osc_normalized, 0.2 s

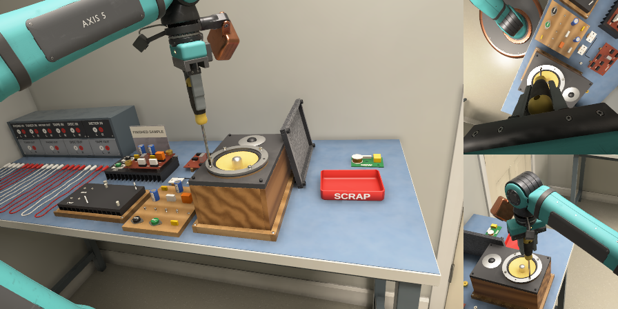R 347 -106 311, 0 1 -100, 76 65 0, 32. Camera -232 -413 476, 84 36 -42, 33 -93 -15

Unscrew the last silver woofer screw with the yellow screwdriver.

[0.005, 0.001, 0.000, 0.008, -0.003, -0.663, 0.59]
